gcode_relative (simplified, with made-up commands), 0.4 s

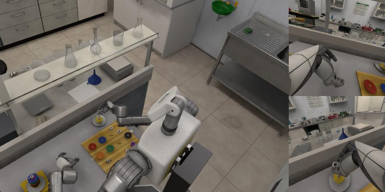R 640 -134 122, 48 48 -74, 69 -73 -2, 8, tips 16 33 135, 17 67 135, 7 48 71, -11 46 63. L 520 232 98, 22 -68 -70, -95 -31 0, 45, tips 12 -9 134, 16 -93 136, 7 -47 81, -11 -43 72. Camera -155 612 1523, 35 -58 -74, -77 -63 13

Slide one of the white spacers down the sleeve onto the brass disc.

T1 G91 G1 X0.1 Y0.6 Z-21.8 A0.0 B0.0 C0.0 S0.0
T2 G91 G1 X-0.1 Y0.1 Z0.0 A0.0 B0.0 C0.0 S44.4
